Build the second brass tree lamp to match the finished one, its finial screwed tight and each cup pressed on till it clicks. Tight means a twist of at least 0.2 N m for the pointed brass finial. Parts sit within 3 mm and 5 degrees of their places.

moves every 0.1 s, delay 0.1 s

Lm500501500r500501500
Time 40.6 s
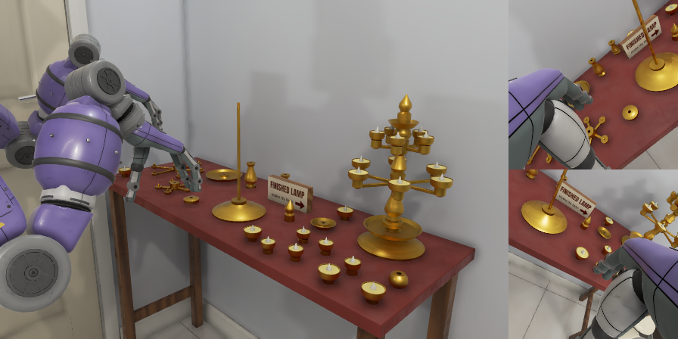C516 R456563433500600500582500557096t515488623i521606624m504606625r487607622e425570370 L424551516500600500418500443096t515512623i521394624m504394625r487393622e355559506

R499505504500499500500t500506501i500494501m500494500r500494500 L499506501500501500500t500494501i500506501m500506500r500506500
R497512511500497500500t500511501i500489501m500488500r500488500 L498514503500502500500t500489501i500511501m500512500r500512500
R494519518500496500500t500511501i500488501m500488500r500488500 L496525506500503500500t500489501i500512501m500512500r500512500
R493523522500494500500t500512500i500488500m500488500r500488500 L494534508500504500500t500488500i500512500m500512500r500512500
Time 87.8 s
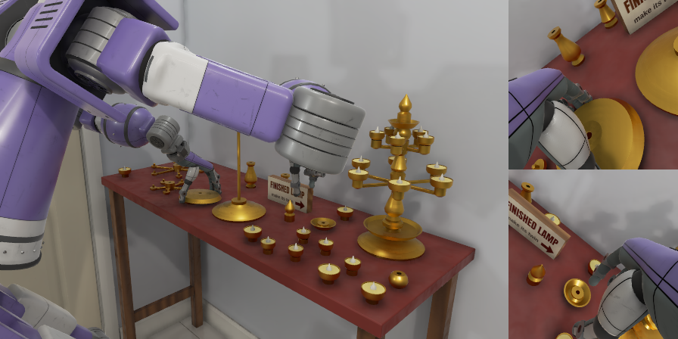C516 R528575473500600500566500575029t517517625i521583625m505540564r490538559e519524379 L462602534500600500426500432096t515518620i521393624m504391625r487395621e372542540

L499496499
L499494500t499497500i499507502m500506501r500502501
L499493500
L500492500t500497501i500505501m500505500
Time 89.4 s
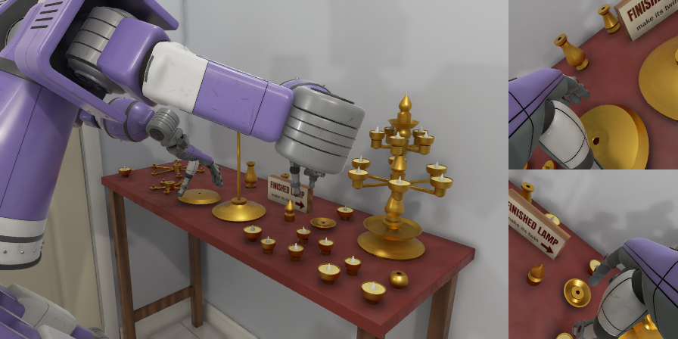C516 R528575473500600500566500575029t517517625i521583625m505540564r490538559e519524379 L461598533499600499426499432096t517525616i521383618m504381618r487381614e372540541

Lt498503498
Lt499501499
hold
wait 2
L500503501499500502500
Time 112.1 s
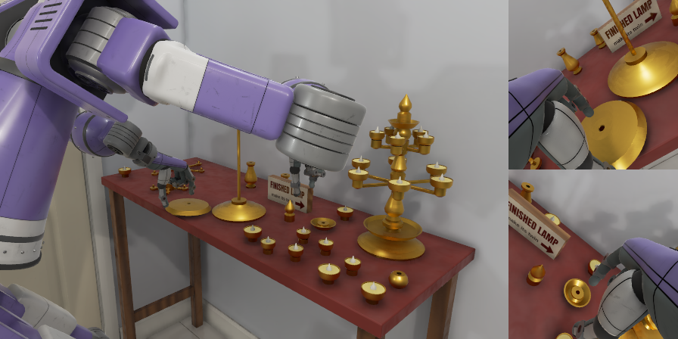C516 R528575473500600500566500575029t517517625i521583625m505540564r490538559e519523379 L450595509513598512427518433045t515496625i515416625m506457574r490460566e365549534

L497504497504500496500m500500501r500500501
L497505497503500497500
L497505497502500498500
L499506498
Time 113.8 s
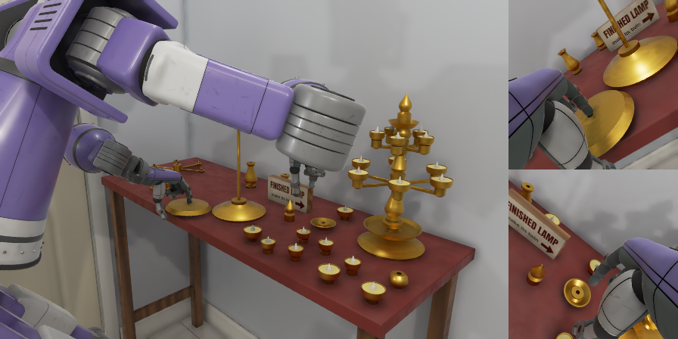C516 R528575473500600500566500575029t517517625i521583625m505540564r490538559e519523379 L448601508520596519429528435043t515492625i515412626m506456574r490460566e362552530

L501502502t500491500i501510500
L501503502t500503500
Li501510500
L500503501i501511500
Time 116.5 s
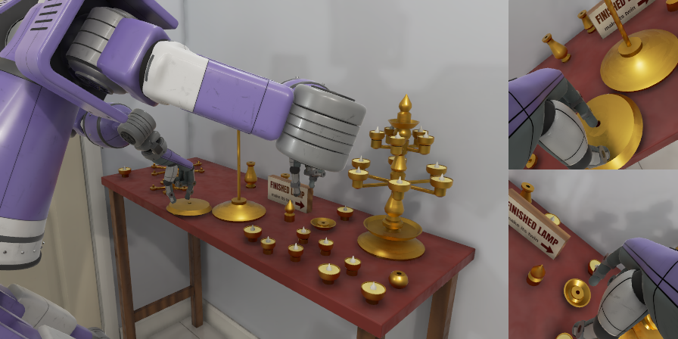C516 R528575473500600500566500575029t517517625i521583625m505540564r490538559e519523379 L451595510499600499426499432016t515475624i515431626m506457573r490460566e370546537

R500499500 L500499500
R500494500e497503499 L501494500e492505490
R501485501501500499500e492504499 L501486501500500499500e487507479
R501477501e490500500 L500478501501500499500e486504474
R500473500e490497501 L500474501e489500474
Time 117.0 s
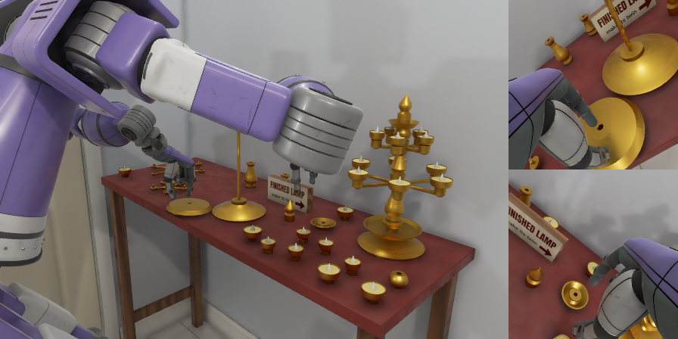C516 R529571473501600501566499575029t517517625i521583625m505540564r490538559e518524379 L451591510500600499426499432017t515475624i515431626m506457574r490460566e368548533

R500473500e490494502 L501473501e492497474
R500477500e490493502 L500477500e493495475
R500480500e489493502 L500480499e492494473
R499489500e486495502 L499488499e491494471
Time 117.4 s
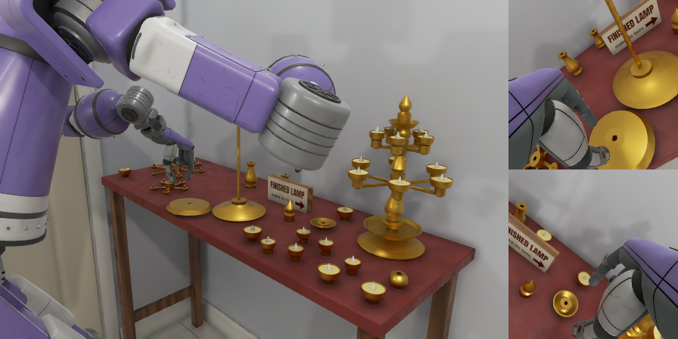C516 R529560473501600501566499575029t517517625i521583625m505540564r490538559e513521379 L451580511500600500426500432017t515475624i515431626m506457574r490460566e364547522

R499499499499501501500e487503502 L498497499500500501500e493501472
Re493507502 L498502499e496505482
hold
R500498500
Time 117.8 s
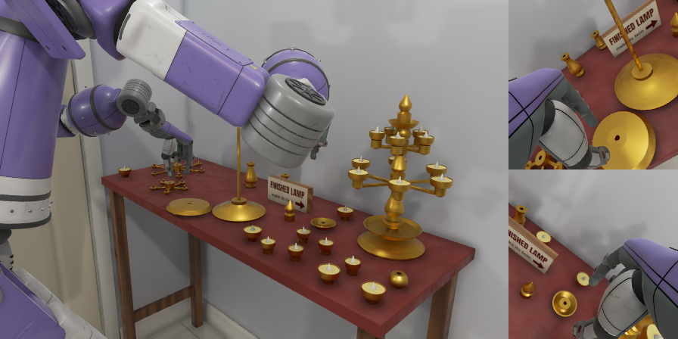C516 R528558473499600500567501574029t517517625i521583625m505540564r490538559e509522380 L451578510499600499426499432017t515476624i515431626m506457574r490460566e361546511

hold
B499500500
B493497500
B481490500
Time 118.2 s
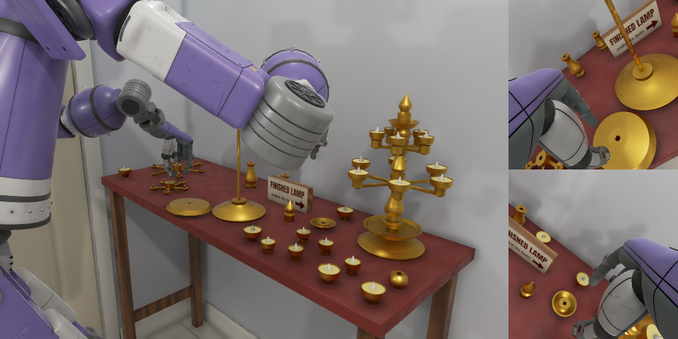C516 R528558473500600500567500574029t517517625i521583625m505540564r490538559e508522379 L451577510499600500426499432017t515476624i515431626m506457574r490460566e361547510

B467483500
R499498496 L499498496500500500500 B456478499
B451476499
B451476500
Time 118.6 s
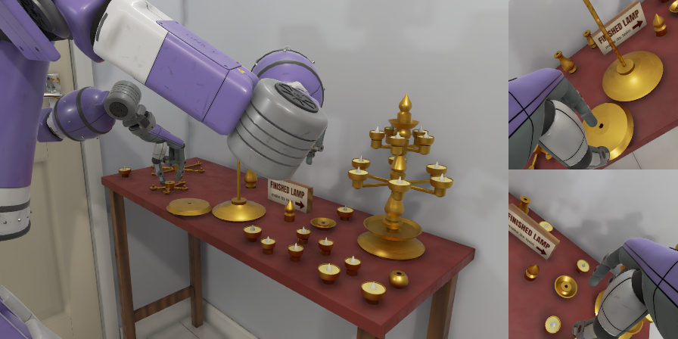C516 R523558460500600500567500574029t517517625i521583625m505540564r490538559e504522367 L446577497499600499426499433017t515476624i515431626m506457574r490460566e356546498

B458478500
B468483500
B481491500
L501501502
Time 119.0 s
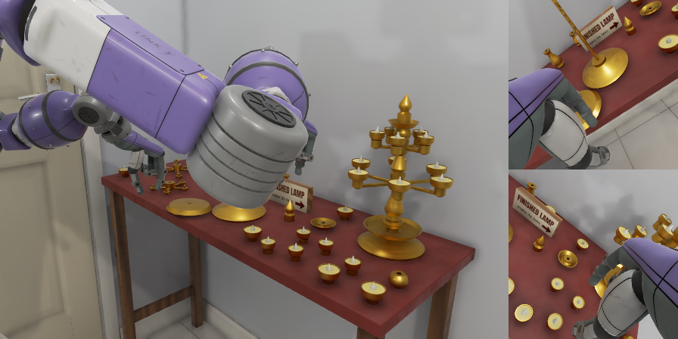C516 R515557438500600500567500574029t517517625i521583625m505540564r490538559e495522345 L438577476499600500426499433017t515476624i515431626m506457574r490460566e348546476

hold
hold
hold
hold
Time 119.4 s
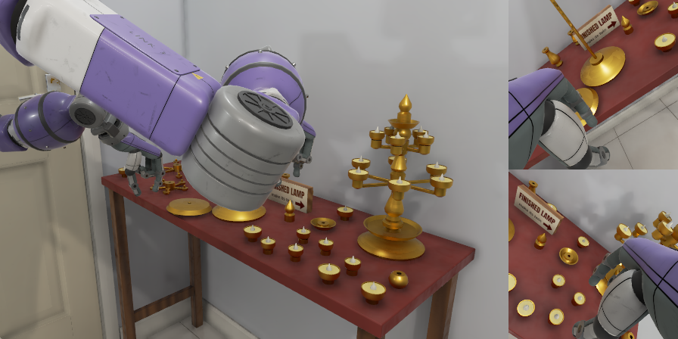C516 R515558439500600500567500574029t517517625i521583625m505540564r490538559e495522346 L438578476499600499426498433017t515476624i515431626m506457574r490460566e348547477

hold
hold
hold
hold
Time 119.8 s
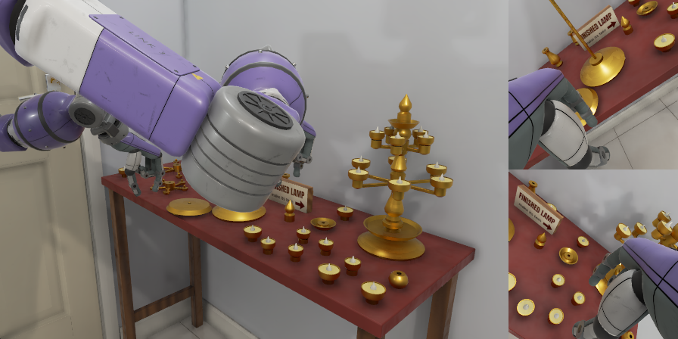C516 R515557439500600500567500574029t517517625i521583625m505540564r490538559e496522346 L438577476499600499426499433017t515476624i515431626m506457574r490460566e348547477

hold
Lt500503501i500495501m500500504
Lt500514502i502484502m499497519
Lt500524502i505476502m498476542
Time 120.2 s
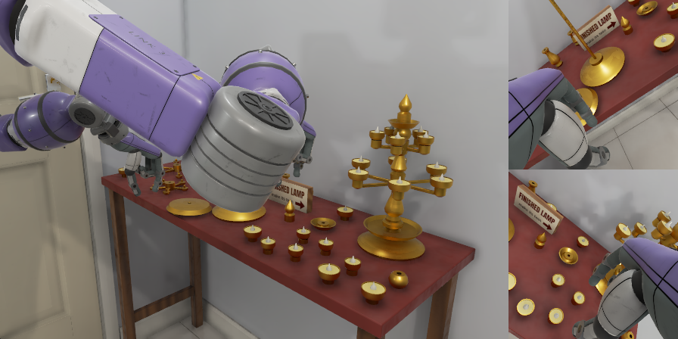C516 R515557439500600500567500574029t517517625i521583625m505540564r490538559e495522346 L438577476499600499426499433018t515476624i515430626m506457575r490460566e348547477

Lt500528499i507475499m497448545
Lt501520498i506480497m501441531
Lt500515497i504488497m502459510
Lm502482500
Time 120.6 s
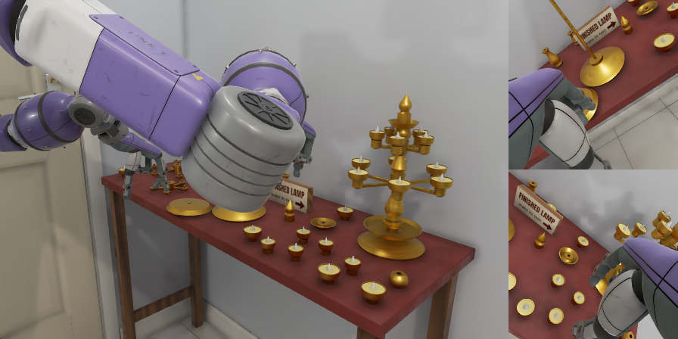C516 R515557439500600500567500574029t517517625i521583625m505540564r490538559e495522346 L438577476499600499426499433081t515504625i521403627m504412625r490460566e348547477

hold
Lt500496501i501502501m500502500
L500501501501503501500t500489501i500509501m500508500
L499503501503507503500t500485501i500511501m500512500
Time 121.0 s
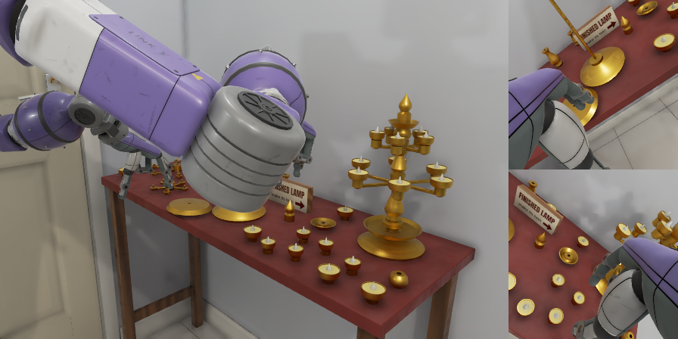C516 R515557439500600500567500574029t517517625i521583625m505540564r490538559e495522346 L438577476499600499426499433096t515511623i524395625m506395625r490460566e348547477

L498504502504511506500t500487500i500511500m500512500
L498505502506514508500t500488500i500510500m500512500
L497506503507515508500t500487500i500510500m500512500
L497507502507516508500t500493500i500511500m500512500
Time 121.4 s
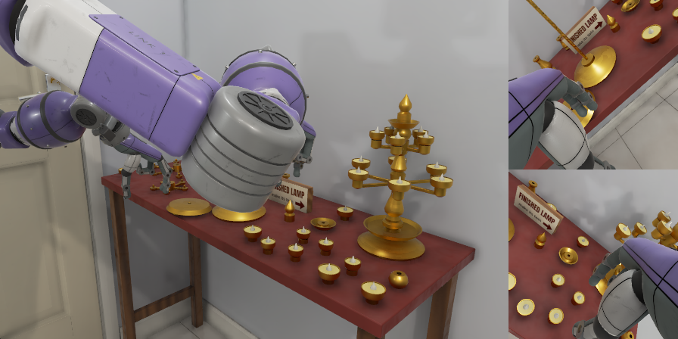C516 R515557439500600500567500574029t517517625i521583625m505540564r490538559e495522346 L437579477492599506417496444070t515494624i524410626m506410625r490460566e349545480

L497506503506516508500t500495500i500510500m500505500
L496505503506516508500t500497500i500504500m500505500
L497505503506516508500i500503500
L497505504507516508500t500497500i500502500
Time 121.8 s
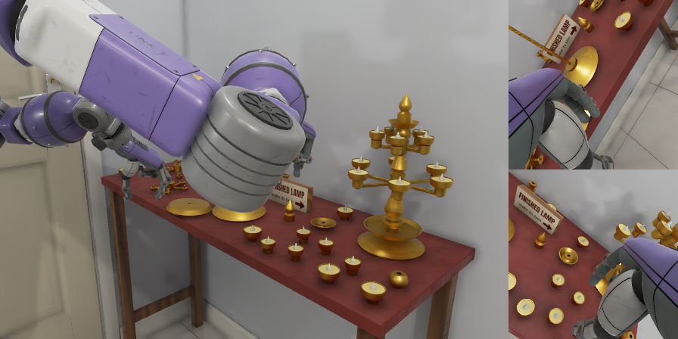C516 R515557439500600500567500574029t517517625i521583625m505540564r490538559e496522346 L435581479483597519407490465051t515486624i523421626m506420625r490460566e349542484

L497505504507516508500t500499500i500502500
L497505504506516508500t500497500i500503500m500502500
L497505504506516508500t499500500i500500499m500501500
L497505505506516507500t500501500
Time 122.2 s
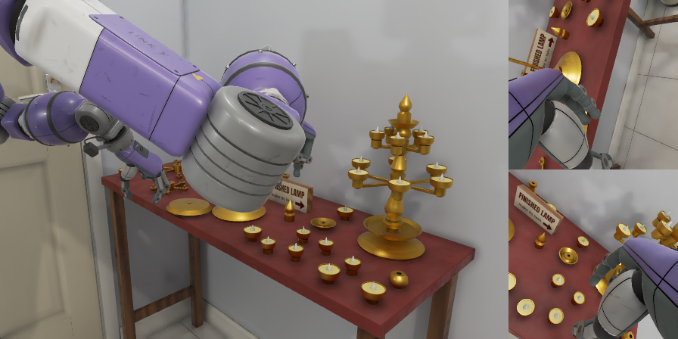C516 R515557439500600500567500574029t517517625i521583625m505540564r490538559e496522346 L433583481477592533403481487046t515484624i523423626m506422625r490460566e351539488

L497505505506516507500t500501500i500499500
L498504505506516507500
L498504505507516508500
L498504505507516508500
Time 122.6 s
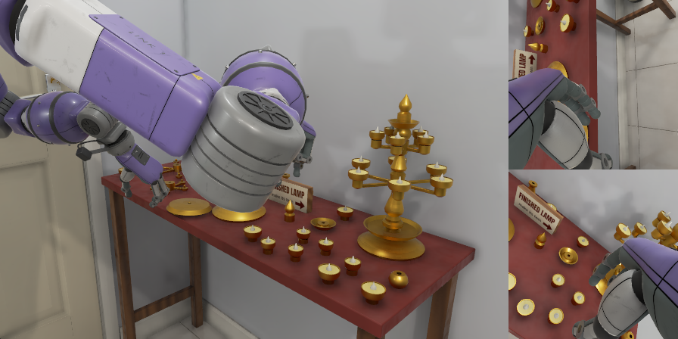C516 R515557439500600500567500574029t517517625i521583625m505540564r490538559e495522346 L432585483478585547405471508046t515484624i523423625m506423625r490460566e351536491

L499504505506516507500
L499504506505516507500e504491509
L499504505506516507500
L499504505506516507500
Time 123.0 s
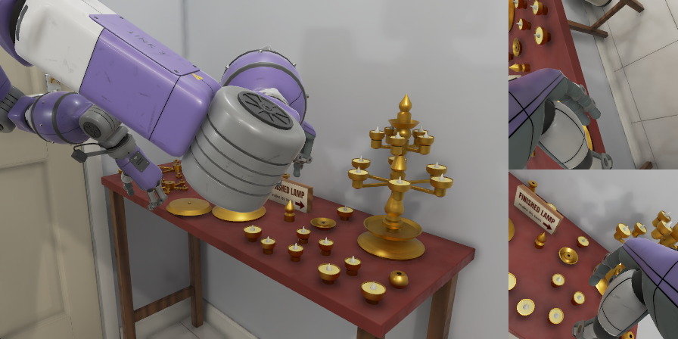C516 R515557439500600500567500574029t517517625i521583625m505540564r490538559e496522346 L432587486482578560413459527046t515484624i523423626m506423625r490460566e353533494

L499503505506517507500
L500503506506517507500
L500504506505516507500
L500504506505516507500
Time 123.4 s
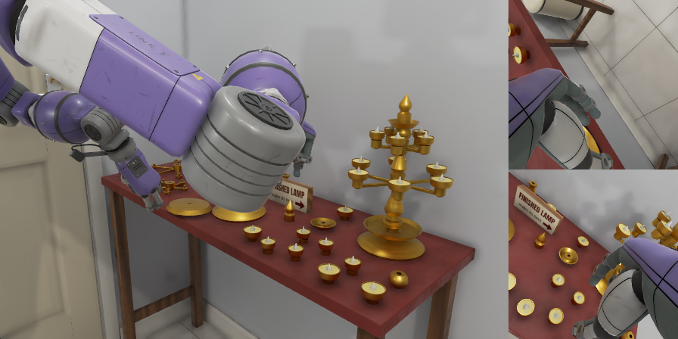C516 R515557439500600500567500574029t517517625i521583625m505540564r490538559e496522346 L432588489491570571427447543046t515484624i523423626m506423625r490460566e354531497

L500503505506517507500
L500503505506517507500
L500503505505516507500
L501503505505516507500
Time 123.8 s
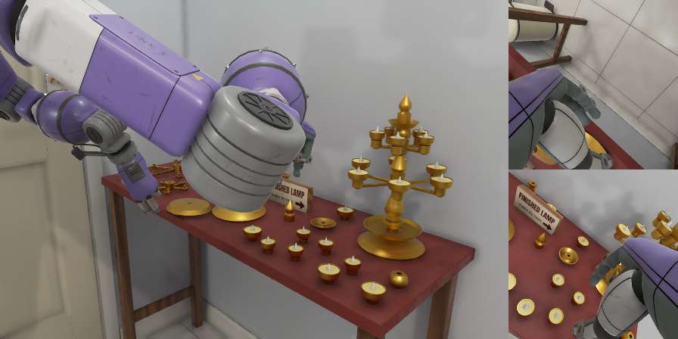C516 R515557439500600500567500574029t517517625i521583625m505540564r490538559e496522346 L432589492502563578446436554046t515484624i523423626m506423625r490460566e355528499

L501504505505517507500
L501503505505517507500
L501503505505517507500
L502503505505516506500
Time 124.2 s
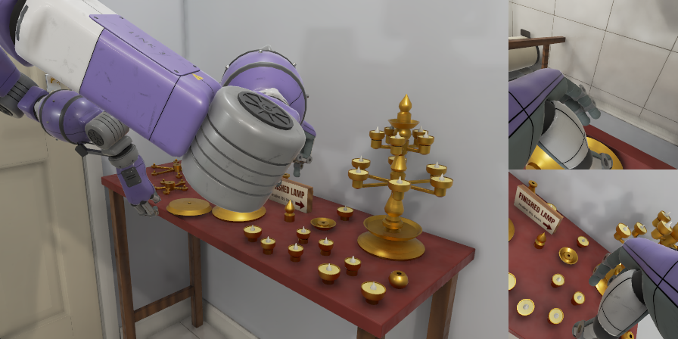C516 R515557439500600500567500574029t517517625i521583625m505540564r490538559e496522346 L433591494516558580468427560046t515484624i523423626m506423625r490460566e356526501

L502504504505517506500
L502504504505517506500
L502503504505517506500
L502503504505517506500
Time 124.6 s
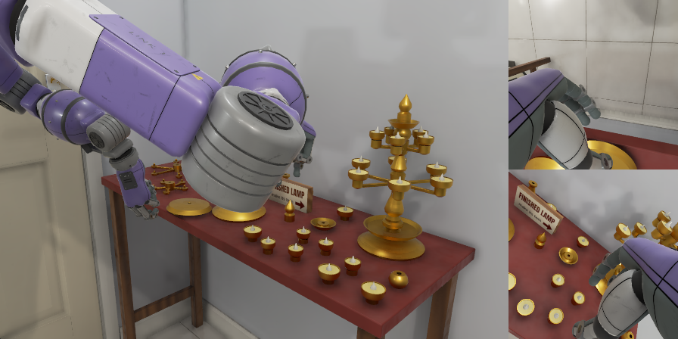C516 R515557439500600500567500574029t517517625i521583625m505540564r490538559e496522346 L435592496531554578490420559046t515484624i523423626m506423625r490460566e358524502

L502504504505517507500
L501504503505517507500
L502504503505518506500
L502504503504517506500
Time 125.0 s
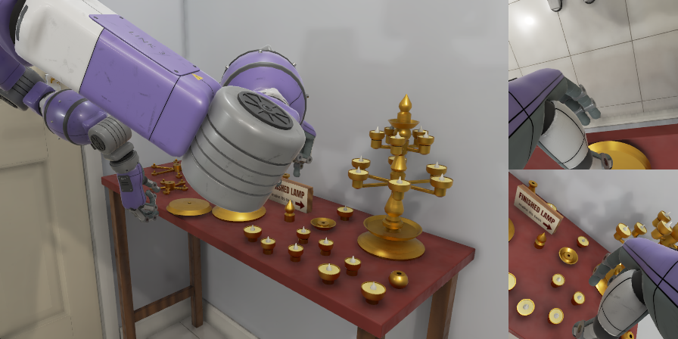C516 R515557439500600500567500574029t517517625i521583625m505540564r490538559e496522346 L436593497545552572513416552046t515484624i523423626m506423625r490460566e359522503

L502504503504517506500e505492505
L501504502504517506500
L501503502504514505500
L500502502503510504500
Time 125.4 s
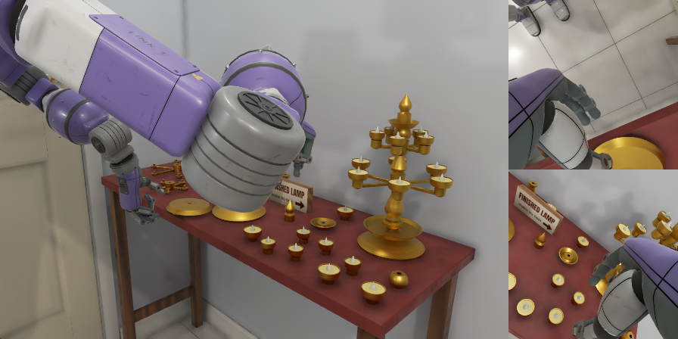C516 R515557439500600500567500574029t517517625i521583625m505540564r490538559e496522346 L437595498558552562532415541046t515484624i523423626m506423625r490460566e360519505

L500501501501506502500
hold
hold
L504506503501500499500t500497500i500503500m501502500
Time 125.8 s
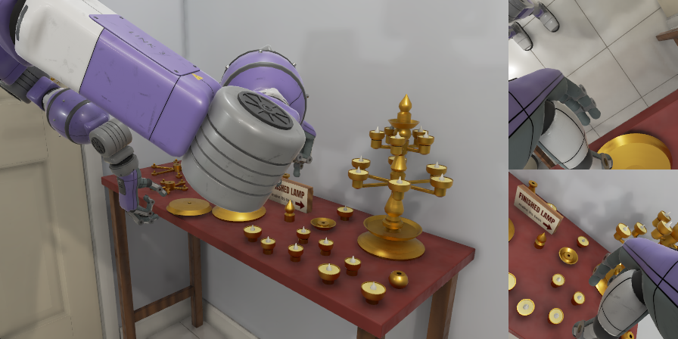C516 R515557439500600500567500574029t517517625i521583625m505540564r490538559e496522346 L438596498563553557539415535046t515484624i523423626m506423625r490460566e361518506

L507511506503500498500t500495500i500505500m501505500
L508512508503500497500t500495500i500506500m500505500
L508511507503500497500t500495500i500506500m500505500
L507508506502500497500t500496500i500505500m500505500
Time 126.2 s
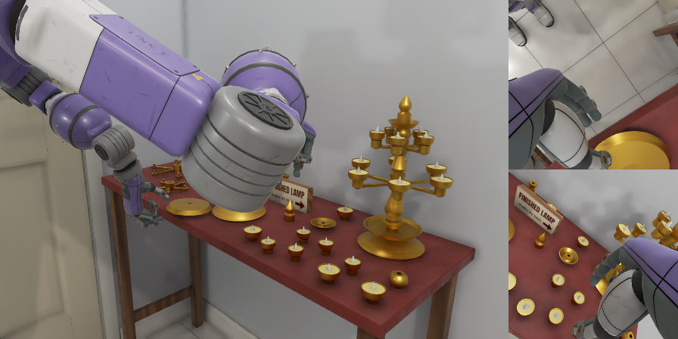C516 R515557439500600500567500574029t517517625i521583625m505540564r490538559e496522346 L440599500564549559537413533038t515480624i523428626m507427625r490460566e362520505

L505504505t500496500m500504500
L505501504t500499500m500501500
L505500504t500493499i500504499m500503499r500500499
L505501505t500498500i500501500m500501500r500500501
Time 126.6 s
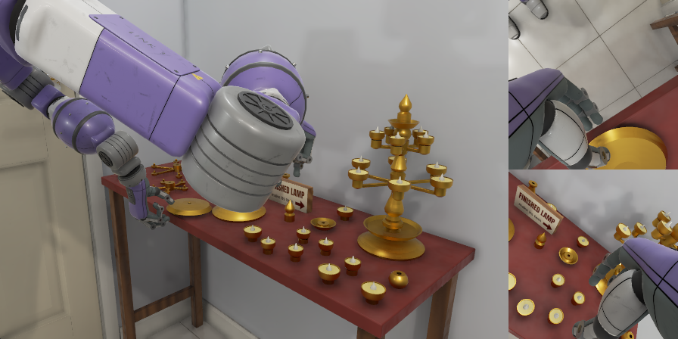C516 R515557439500600500567500574029t517517625i521583625m505540564r490538559e496522346 L443601503565547560535412531029t515476625i523432626m506432625r490460566e364522504

L504501505t500493498i500503499m500504499r500500499
Lt500501500i500498500m500499500r500500501
hold
Lm500498501
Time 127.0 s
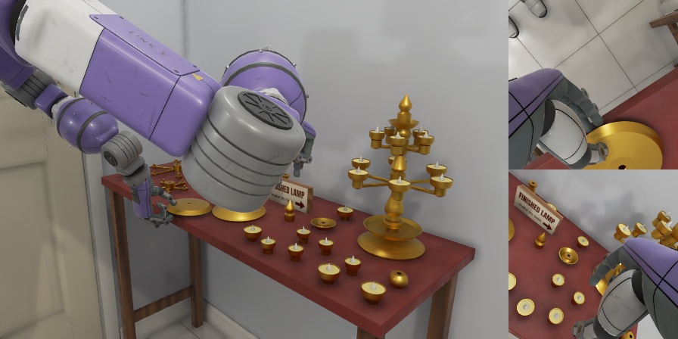C516 R515557439500600500567500574029t517517625i521583625m505540564r490538559e496522346 L444602505565547560535412531021t515470623i523435625m506434625r490460565e365522504

hold
Lt500499500i500502500m500502500
Lt500496500i500504500m500505500
Lm500505500
L501500500t500496500i500504500m500505500
Lt500497500i500504500m500505500
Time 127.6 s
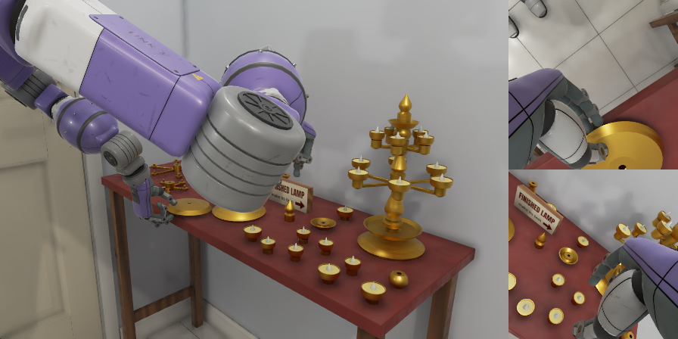C516 R515557439500600500567500574029t517517625i521583625m505540564r490538559e496522346 L444602504565547560535412531019t515470624i523436625m506436625r490460566e365522504

Lt500497500i500504500m500506499
Lt500497500i500504500m500506499
L501499501t500497500i500504500m500507499
Lt500497500i500504500
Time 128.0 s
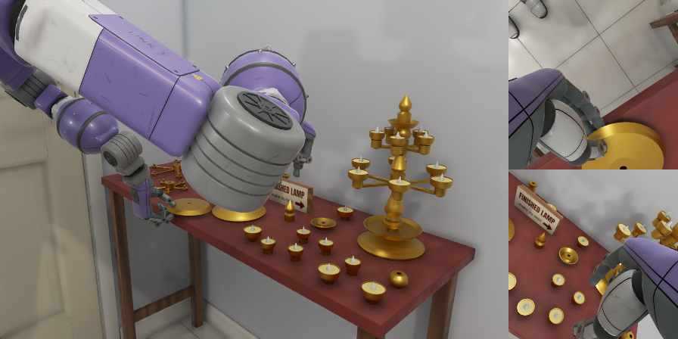C516 R515557439500600500567500574029t517517625i521583625m505540564r490538559e495522346 L444602504565547560535412531012t515467624i523440625m507438626r490460566e365522504

Lt500501500i500499500m499507499
Li500499500m499508499
hold
Lm500509498
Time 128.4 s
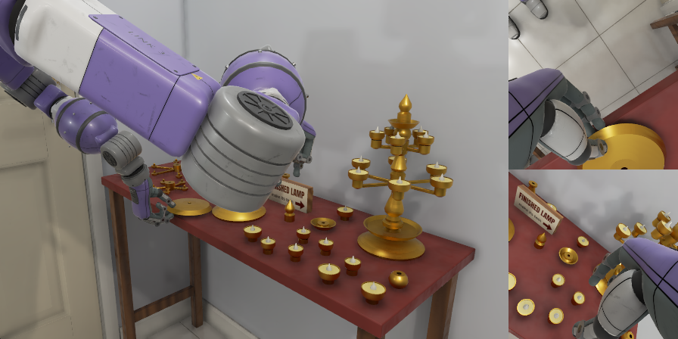C516 R515557439500600500567500574029t517517625i521583625m505540564r490538559e496522346 L444602504565547560535412532011t515467624i524441625m507441627r490460566e365522504

Lt500495499i500503499m500506497r500500499
Lt501489497i499506498m499509495r500500497
Lt501485496i499507498m499510495
Lt501490497m499508496r500500497
Lt500498500i500501500m500503499r500500497
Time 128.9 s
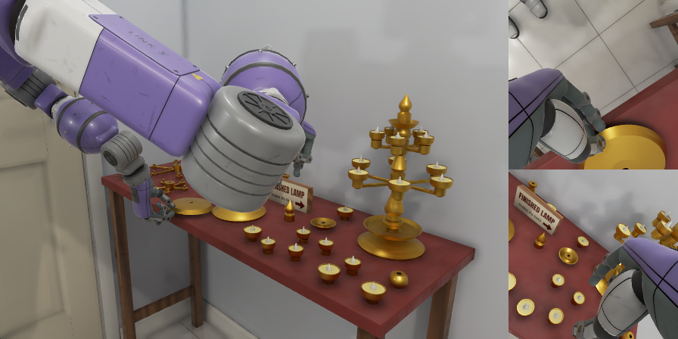C516 R515557439500600500567500574029t517517625i521583625m505540564r490538559e496522346 L444602504565547560535412531000t516459622i523445624m506447624r490460564e365522504

Lt500499500r500500497
Lt500498499i500501499m500503498r500500497
Lr500499498
L496500497t500502500i500498500m500499499r500500501
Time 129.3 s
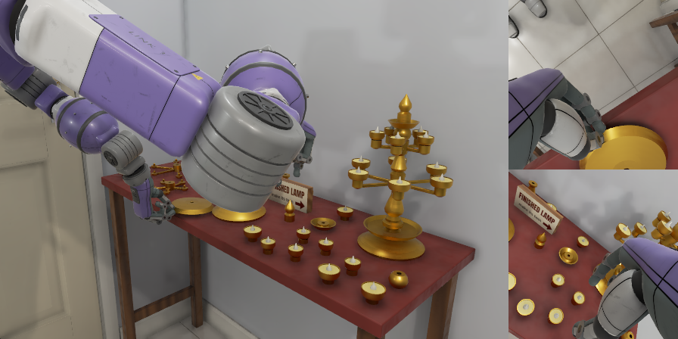C516 R515557439500600500567500574029t517517625i521583625m505540564r490538559e496522346 L444602504565547560535412531000t516457622i523446624m506447625r490460560e365522504

L492500493t499510502i500492501m500492500r500500504
L492500492501500499500t499515503i501489502m500487502r500501506
L494501494502499497500t499514502i500490501m500488501r500500505
L495501497504500496500t500508501m500493501
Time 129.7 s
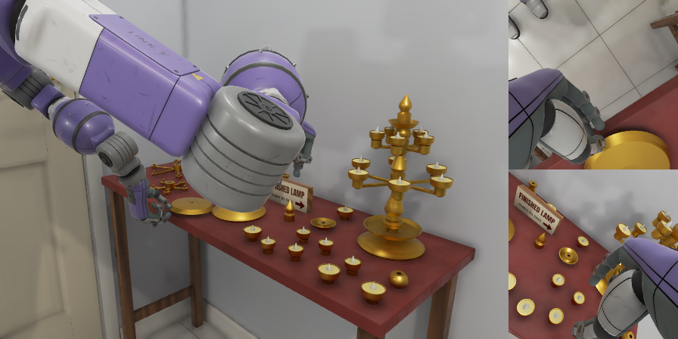C516 R515557439500600500567500574029t517517625i521583625m505540564r490538559e495522346 L442601502565546560534411531010t515465623i524439625m507441624r490460563e363522504

L497501498504500496500i500498500
L498501498504500496500
L498501498504500496500
L498501498504500496500
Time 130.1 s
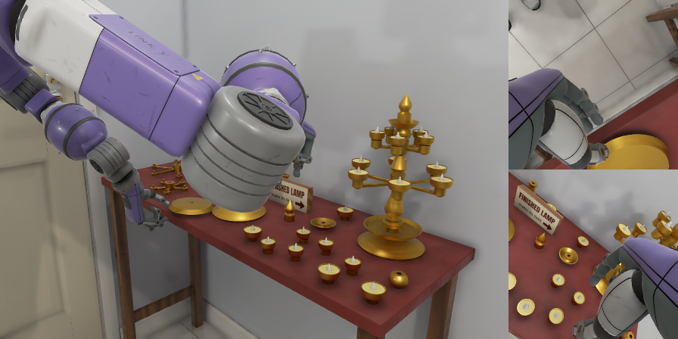C516 R515557439500600500567500574029t517517625i521583625m505540564r490538559e495522346 L441602501568538563529408526024t515473624i524434625m507434625r490460566e361524502

L498501498504500495500
L498500499504500495500
L498501499504500496500
L498501499504500496500
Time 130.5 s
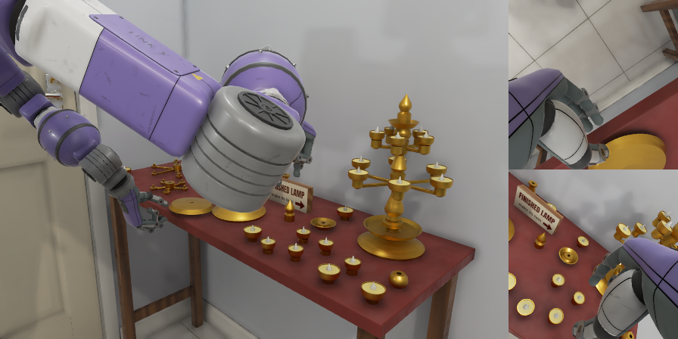C516 R515557439500600500567500574029t517517625i521583625m505540564r490538559e495522346 L440602501570530565522405520024t515473624i524434625m507434625r490460566e358526501

L498501498504500495500
L499500498504500496500
L499501498503500497500
hold
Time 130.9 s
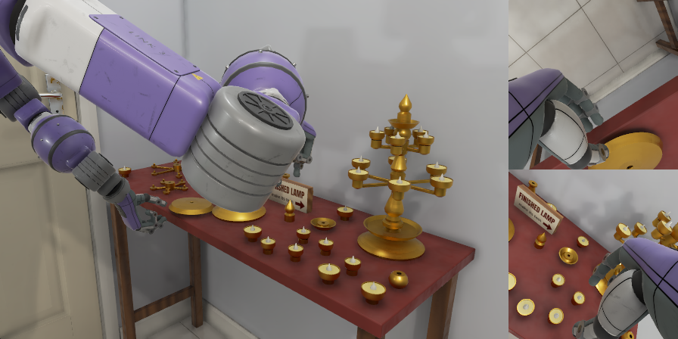C516 R515557439500600500567500574029t517517625i521583625m505540564r490538559e496522346 L439602500572522566516402514024t515473624i524434625m507434625r490460566e357528499

hold
hold
L500499500
R500504500e498507501 L500498501
R499509500e496515502 Le499503504
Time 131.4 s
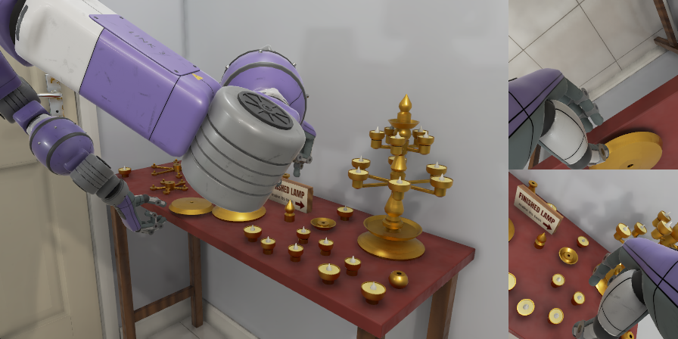C516 R515557439500600500567500574029t517517625i521583625m505540564r490538559e496522346 L439602500572520567515402513024t515473624i524434625m507434625r490460566e357529498

R499513499499500501500e497521503 Le499507506
R500514500e497525503 Le498509507
R500516500e498528503 Le496512507
R500517500e498528502 L501498501501500499500e496513507
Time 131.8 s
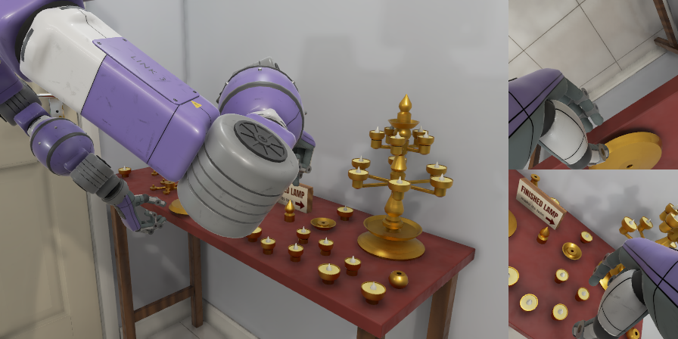C516 R515563439499600499567501574029t517517625i521583625m505540564r490538559e494530347 L439602500572520567515402513024t515473624i524434625m507434625r490460566e356531501

R500518500e498529503 L500499500e497514507
R501516501e498528503 Le497513507
R500517500e498527503 L500500500e497514506
R500514500501500499500e498523502 L501500500500500500500e498512505
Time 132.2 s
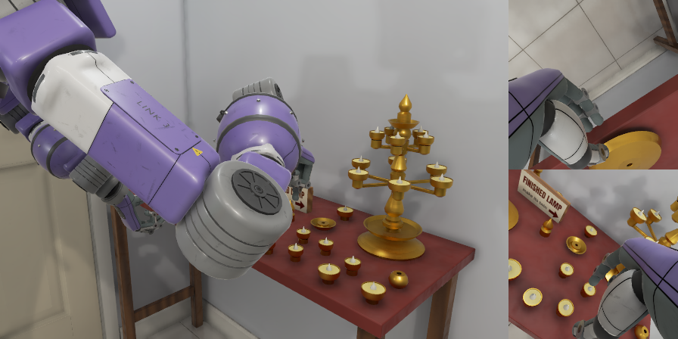C516 R515571439499600499567501574029t517517625i521583625m505540564r490538559e493543348 L439601500572520567515402513024t515473624i524434625m507434625r490460566e354537504

R500511500e497520502 Le499510504
R500508501e497515503 L500501500
R501504501e496510504
Re497506503
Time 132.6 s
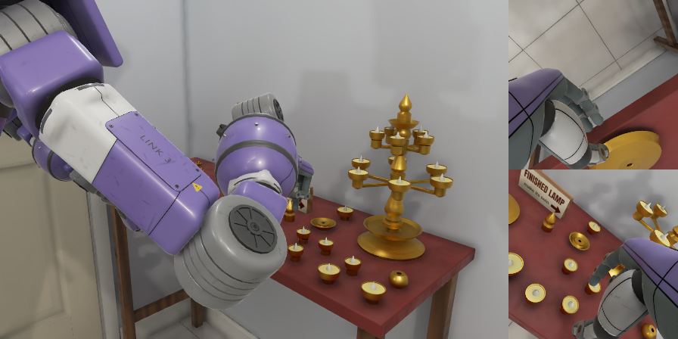C516 R515576439500600500567500574029t517517625i521583625m505540564r490538559e492551349 L439601500572520566515402513024t515473624i524434625m507434625r490460566e354542505

hold
hold
hold
Rt503501500i500503500
Rt525514498i501512499m500496512r500498504
